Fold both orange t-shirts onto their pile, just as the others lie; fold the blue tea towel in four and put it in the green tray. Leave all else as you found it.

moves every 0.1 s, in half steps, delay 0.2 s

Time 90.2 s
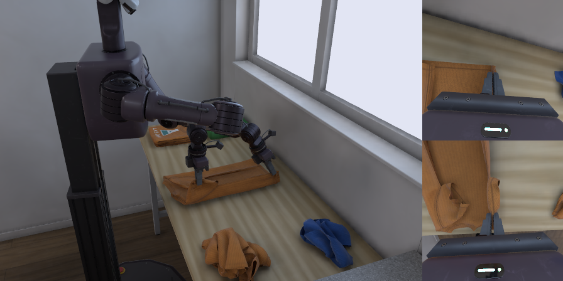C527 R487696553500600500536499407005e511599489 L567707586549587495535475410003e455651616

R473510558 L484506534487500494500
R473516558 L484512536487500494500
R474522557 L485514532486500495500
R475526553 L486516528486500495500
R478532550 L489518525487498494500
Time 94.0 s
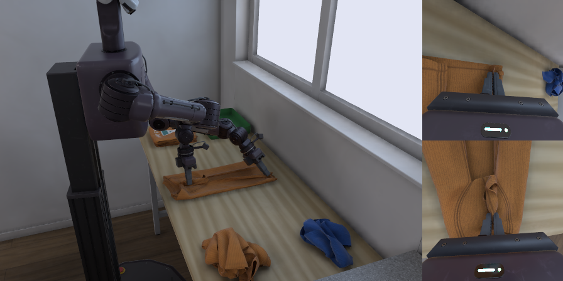C527 R477714579506598484536483408005e496613529 L563715595560575471530446422003e444655619

hold
hold
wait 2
R497498500502502501500 L496498505
R495498503506502502500 L494498513
R493498508510500504500 L491498519
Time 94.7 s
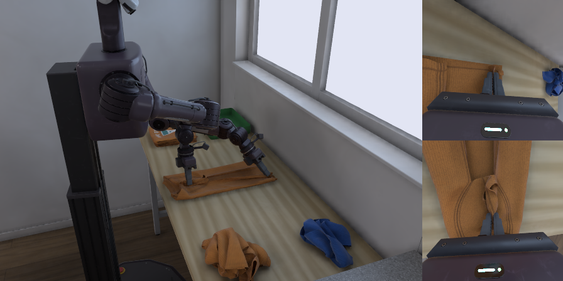C527 R477715579506599484536483408005e496614529 L563716596560575471530446421003e444655619

R493498508513500503510 L490496520498500499510
R496498505510500504503 L492496515498500499505
R497498503506500502508 L496496507500500500510
L497496500
R498498499502500501509 L497494500500500500512
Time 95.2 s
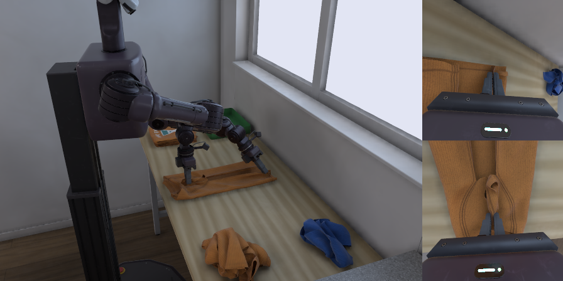C527 R476714581503600493536492407011e498614524 L562715600560575471530445422009e443655621

R497498500 L497494500
R497496500501500498520 L499494502500500500505
R497492500503500500500 L497492503503500500500
R498484499504500501500 L493486508506500502500
R500466497507500504500 L487472518510500504500
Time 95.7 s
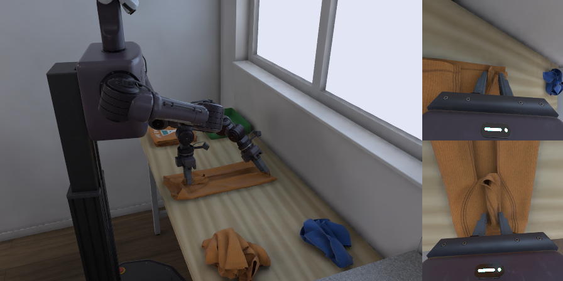C527 R475714581502600494536494407026e499613524 L561714601560575471530446421026e442655622

R503452497510502504500 L481460528513500503500
R504452495507510501500e520474477 L478460531520506504500
R505460491503516500500e515476486 L478462528526514504500
R510464485500518500500e516472482 L478466528527516505500
R515466476499520502500e517464480 L478468526527516505500
